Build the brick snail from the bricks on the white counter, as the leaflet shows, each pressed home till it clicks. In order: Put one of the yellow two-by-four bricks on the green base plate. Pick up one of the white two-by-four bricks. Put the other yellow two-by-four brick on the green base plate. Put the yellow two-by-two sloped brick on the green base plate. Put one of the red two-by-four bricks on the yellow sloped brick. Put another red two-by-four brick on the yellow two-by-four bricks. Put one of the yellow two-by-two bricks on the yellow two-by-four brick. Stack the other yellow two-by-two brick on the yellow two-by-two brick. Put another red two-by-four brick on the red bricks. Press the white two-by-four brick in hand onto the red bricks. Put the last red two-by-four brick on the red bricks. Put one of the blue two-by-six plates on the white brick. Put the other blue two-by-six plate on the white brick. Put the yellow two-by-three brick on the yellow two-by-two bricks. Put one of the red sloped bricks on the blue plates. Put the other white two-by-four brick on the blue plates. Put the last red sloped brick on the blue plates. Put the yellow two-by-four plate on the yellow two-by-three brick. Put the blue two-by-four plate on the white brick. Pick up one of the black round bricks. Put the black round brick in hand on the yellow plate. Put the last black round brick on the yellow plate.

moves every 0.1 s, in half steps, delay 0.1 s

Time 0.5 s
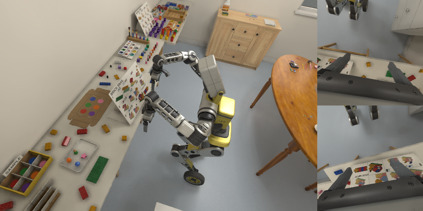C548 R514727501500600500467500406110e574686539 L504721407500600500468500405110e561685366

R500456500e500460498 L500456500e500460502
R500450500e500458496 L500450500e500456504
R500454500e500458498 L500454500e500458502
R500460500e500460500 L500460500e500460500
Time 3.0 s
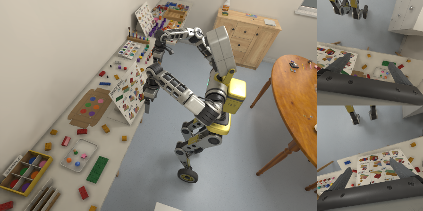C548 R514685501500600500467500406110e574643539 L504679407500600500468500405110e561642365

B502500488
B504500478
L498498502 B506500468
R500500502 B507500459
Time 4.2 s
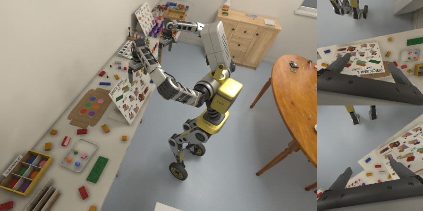C548 R529685545500600500433500426110e599643558 L483679463500600500434500425110e520642403

B514499419
B514499420
B513499423
B513499427
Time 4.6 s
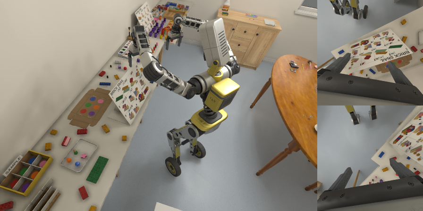C548 R547685569500600500417500444110e618643564 L482679500500600500418500443110e503642433

B512499431
B511500436
B510500443
B509499451
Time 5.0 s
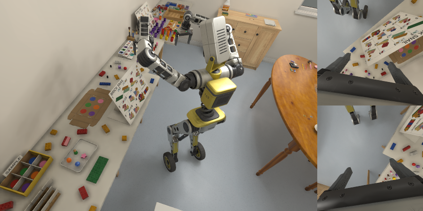C548 R567685585500600500407500463110e635643565 L489679532500600500407500462110e495642462

R498500499 B507499459
L499500497 B505500467
B504500477
B503500487
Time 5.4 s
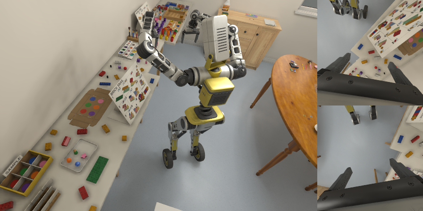C548 R580685593500600500403500475110e645643564 L496679550500600500403500474110e493642480

R498500499 L498500499
B506500499
B515500500
B526500500
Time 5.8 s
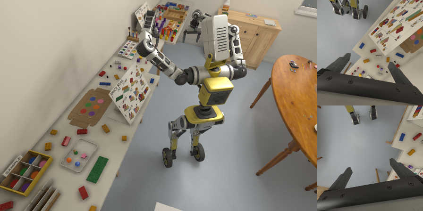C548 R582685594500600500403500478110e646643564 L497679553500600501403500477110e492642484

B535500501
B544500501
R499500502 B551500501
B557500500
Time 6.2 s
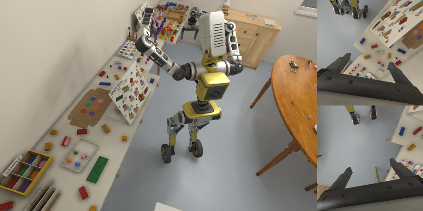C548 R579685608500600500403500478110e643643578 L494679567500600501403500476110e489642497

B561500500
B565500501
B568500501
B569500501
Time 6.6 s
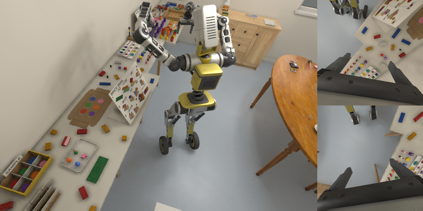C548 R573685634500600500403500477110e637643604 L488679593500600500403500476110e483642523

B568500501
B566500501
B562500501
B558500501
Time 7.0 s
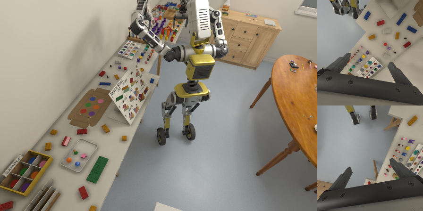C548 R565685663500600500403500477110e630643633 L481679621500600500403500476110e476642551

B552500501
B545500500
B536500500
B528501500
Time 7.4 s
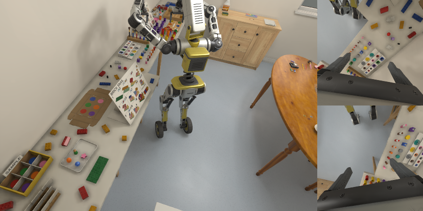C548 R560685686500600500403500477110e624643656 L475679644500600500403500476110e471642574

B518501501
B509500501
B502499502
B500500507
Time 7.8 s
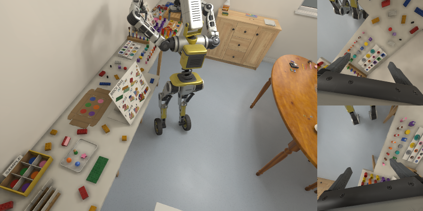C548 R557685694500600500403500477110e622643665 L472679652500600500403500476110e468642582

B500500514
B501500522
B502500529
R498500499 B503500535
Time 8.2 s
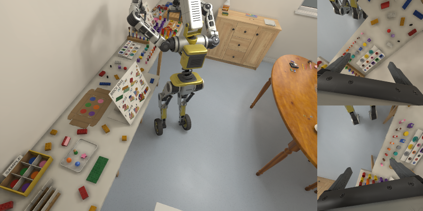C548 R553685693500600500404500473110e619643666 L470679648500600500404500472110e469642578

L499500497 B503500541
B503500547
B503500553
B503500558
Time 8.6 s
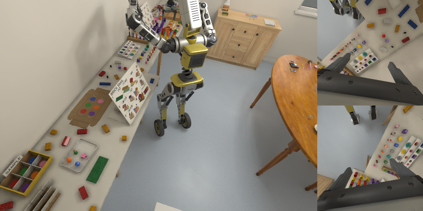C548 R539685689500600500408500461110e607643670 L463679634500600500408500460110e469642564

B504500563
L499500499 B504501568
B504501572
R499500499 B504500575
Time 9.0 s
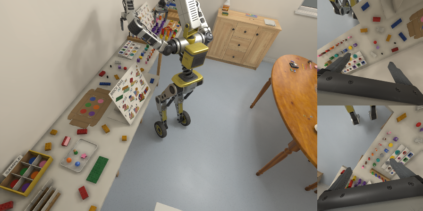C548 R519685680500600500417500445110e589643675 L454679612500600500417500444110e474642544

B504500577
B505500580
B505500582
B505500584
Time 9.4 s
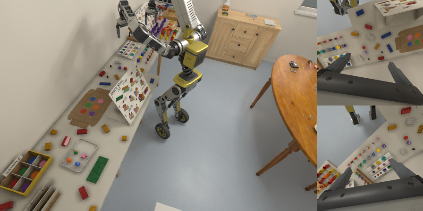C548 R497685664500600500432500427110e567643675 L450679582500600501433500426110e485642521

B505501584
B505501584
B504501583
B504500582
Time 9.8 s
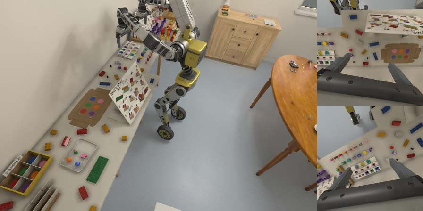C548 R477685641500600500453500412110e542643669 L453679550500600501454500411110e502642500

B504500581
B505500579
B505500576
B504500572
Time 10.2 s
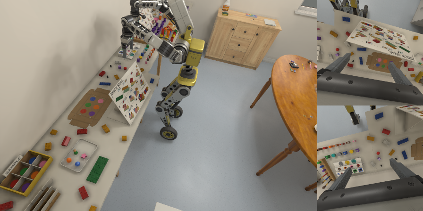C548 R465685615500600500476500403110e522643658 L464679520500600500477500403110e524642484

B504501569
B504501565
B503500560
B503500554
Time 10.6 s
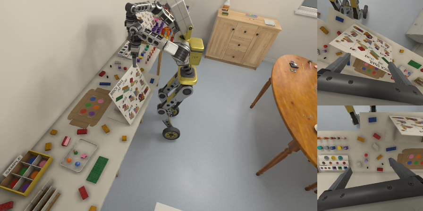C548 R460685590500600500497500400110e506643645 L479679498500600500498500400110e545642475

B503500548
B502500543
L497500501 B502500537
R501498503 B502500530
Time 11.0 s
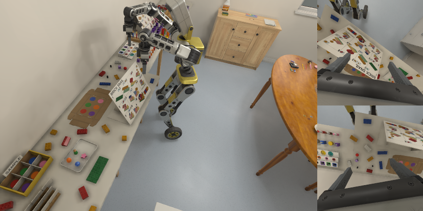C548 R460685573500600500512500401110e497643634 L492679484500600500513500401110e561642472

B501500523
B501500517
L499500502 B501500510
R499502502
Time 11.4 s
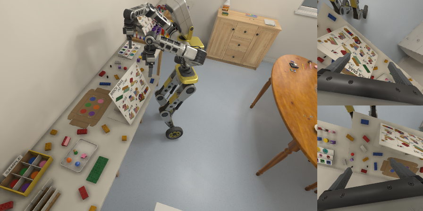C548 R461685564500600500519500402110e493643628 L499679478500600500520500402110e569642471

hold
hold
hold
hold
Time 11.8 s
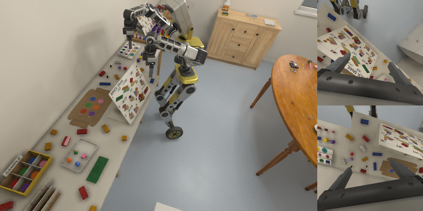C548 R461685564500600500520500402110e493643627 L500679478500600500521500402110e569642471

L501500498
L504502495500498500500
L511506487502496501500
L517512479502494501500
L525516472502490501500e528514489
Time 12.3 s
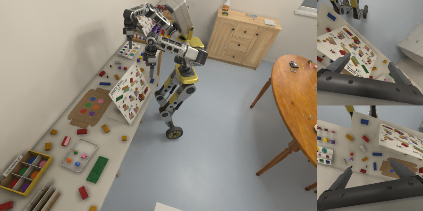C548 R461685564500600500520500402110e492643627 L501679477499600501522501402110e571643470

L529522468504488502500e535518488
L534528468506488501500e537528483
L536538467509490500500e537538478
L537546469509490500500e540546477
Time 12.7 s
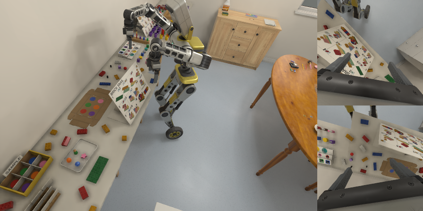C548 R461685564500600500520500402110e492643627 L507684470498600504530504405110e578648467

L536554477511490501500e538554477
L533562487513492500500e534562477
L526570497516496499500e527568477
L518576509516500499500e515574478
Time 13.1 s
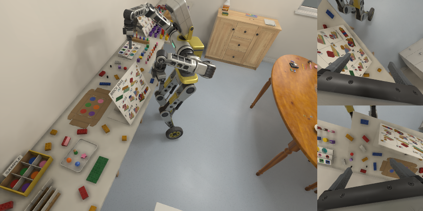C548 R461685564500600500520500402110e492643627 L515696465497599512536513408110e586660462

L508580524516504499500
L498580541516510499500e495582482
L487574558515516501500e479582483
L480568573515522501500
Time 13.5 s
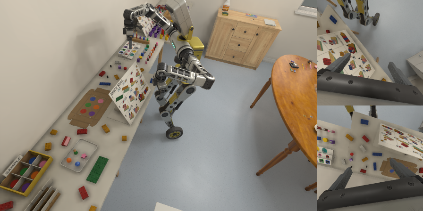C548 R461685564500600500520500402110e492643627 L517713470498597525534524409110e588677457

L474560585513526502500e453576490
L469552594510530503500e445566495
L467538599506534505500e433552500
L469528603501536507500e424542505
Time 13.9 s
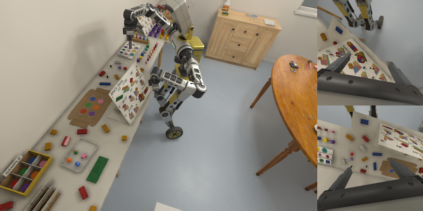C548 R461685564500600500520500402110e492643627 L511726488503594534515533407110e578693456

L476520604496538507500e417532510
L482512600494540508500e415518514
L487508594491540509500e419504516
L493504586488540510500e422496517
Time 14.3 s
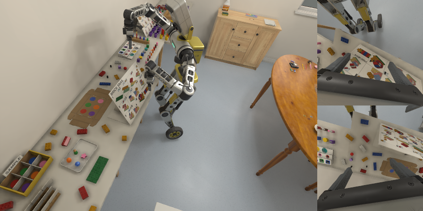C548 R461685564500600500520500402110e492643627 L505731511507595530486531406110e560700458

L499502575487538509500e425488521
L501502565486534511500e430480525
L505502554486532511500e442476523
L506502543484528510500e449474522
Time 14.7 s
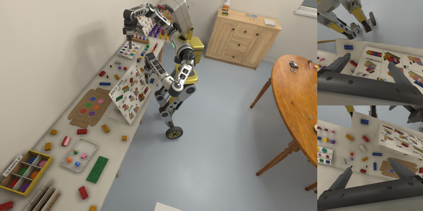C548 R461685564500600500520500402110e493643627 L505732528507598518458519411110e543698463

L507502535485524508500e453472524
L507502526488520507500e463476522
L506500519490518506500e474478516
Re499494502 L505500513491514505500e478480514
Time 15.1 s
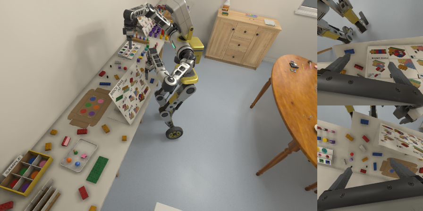C548 R461686564500600500520500402110e493644627 L506733536503600505441506420110e533692468

L503502508494508504500e487486509
L502502505497504501500
hold
hold
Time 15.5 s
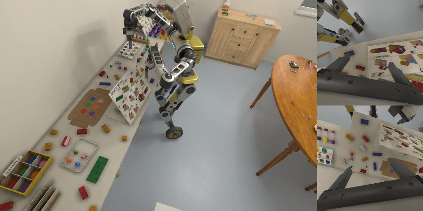C548 R461685564500600500520500402110e492643628 L507732538500600500435500424110e529689470

L500500500500500500500
hold
R498500504500500500470 L499498502500500500460
R492496516 L495494515500502500460
R481492533500504500500 L487492536500506500460
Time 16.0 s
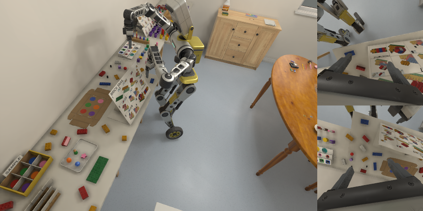C548 R460685565500600500520500402084e492643628 L507732538500600500435500424087e529689470

R465488561500514500500 L474490565500522500476
R453490586500524500500 L467490591500538500500
R444496604500536500500 L460494609500552500500
R442504609500544500500 L458500617499562502500
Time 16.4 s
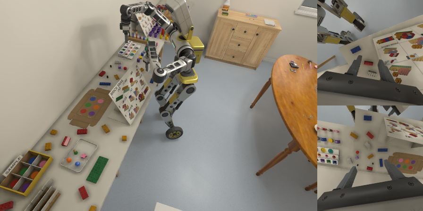C548 R452683579500600500507500400080e491643636 L501730554500600500421500439048e517688481

R441512611500548500500e501508561 L457506619499566502500
R442522610500550500500 L457512619500566500500e451496614
R442534605500550500500 L456522617502566501500e462498613
R444550600502550501500 L458534613502566501500
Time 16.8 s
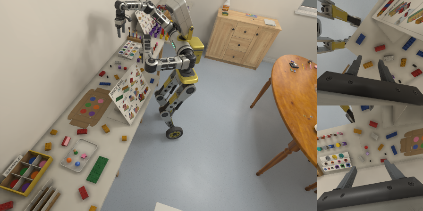C548 R439686603500600500470500405080e491645650 L492732580501600499401501484048e503688507

R450570592502550501500 L461554606502566501500
R456586581500548500500 L464572596502566501500
R464600565500548500500 L469592576502566501500
R470610552500548500500 L477606556502564501500
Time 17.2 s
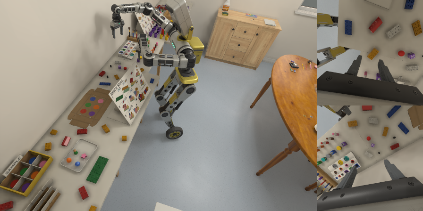C548 R429703622500600500437500422080e489653661 L484745602501600499405501533048e499692530

R478616540500550500500 L486606533502552501500
R483620534500550500500 L492596516501538503500
R488622525502548501500 L495572506501522503500e507526508
R489624517501548503500 L497548501502510501500
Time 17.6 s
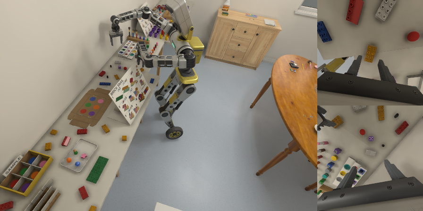C548 R424729631501600500413501450080e487663666 L482766609500600499422501563048e501702540

R492624512499550502500e485568508 L498526499
R495624511500548500500 L500514500
R496614509500538500500 L500506500
R499598502499524502500
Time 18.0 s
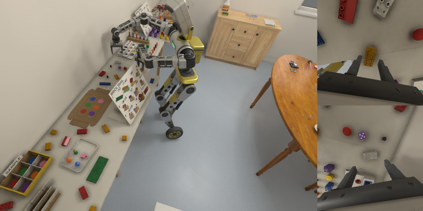C548 R423756634501600500401501484080e483677667 L481771609500600500424500565048e502705541

R500572500499512502500
R498550499500506500500
R498528499
R500514500
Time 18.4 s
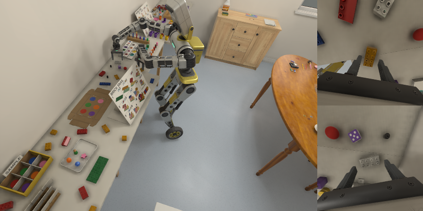C548 R423770634500600500400500493080e481686664 L481772609500600500424500565048e502705540

hold
hold
hold
R500512500 L500514500
R503526499 L502526501
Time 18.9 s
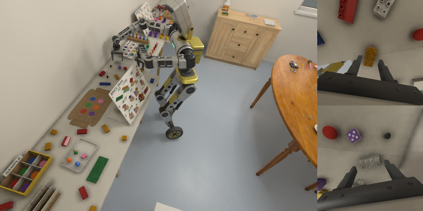C548 R423771634500600500400500493080e481687664 L481772609500600500424500565048e502705540

R503530499 L502528501
R500524500 L502522501
R500514500 L502516501500498500500
R500510500 L500510500
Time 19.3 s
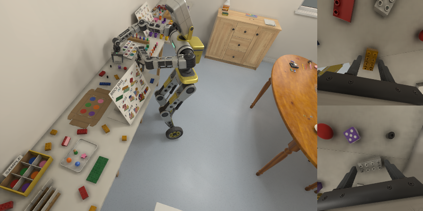C548 R423777634500600500400500493080e481690663 L482777609500600500424500565048e503708541

hold
L500502500
hold
R500500500500500500460 L500500500500500500460
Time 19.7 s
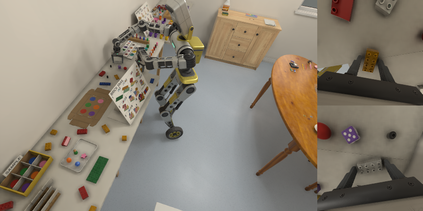C548 R423778634500600500400500493080e481691663 L482778609500600500423500564048e503709541

R500500500500500500460 L500500500500500500460
R500500500500500500460 L500500500500500500469
R500500500500500500490
R500500500500500500490
R500500500500500500490
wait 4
R500482500 L500484500
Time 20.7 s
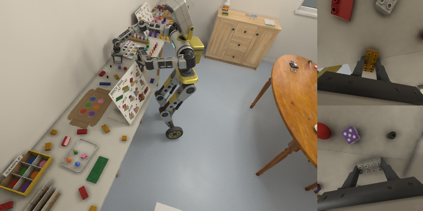C548 R423778634500600500400500493062e481691663 L482778609500600500423500564030e503709541

R500460500 L501462498
R500432500 L502436496
R500410500 L504416491
R502390501e513440520 L511400478
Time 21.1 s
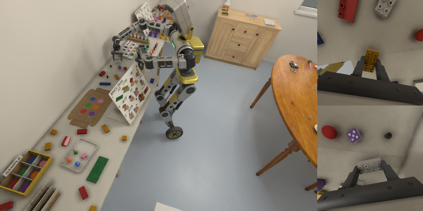C548 R423770634500600500400500493062e482686665 L482771609500600500423500564030e502705540

R504380502e514436516 L520396463
R503378504e516440512 L532406444
R503378504e518444509 L541424426
R504378506 L549446410e506472407
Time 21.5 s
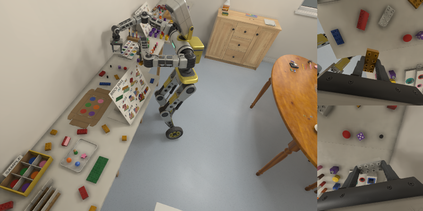C548 R423745634500600500400500493062e485673669 L486749601499600500423499564030e499695530

R506378510 L555466402e515482398
R511380514 L559482398e523488400
R514382518 L559494398e532500400
R520390528 L554500404e538506405
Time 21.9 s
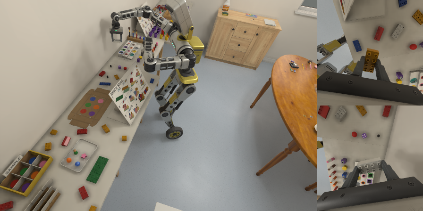C548 R425718637500600500400500493062e489662670 L497740581499600500423499564030e502690508

R527400540 L549506415e541506417
R536434553 L536514440e534508436
R540466560 L521516461
R534494553 L509512482
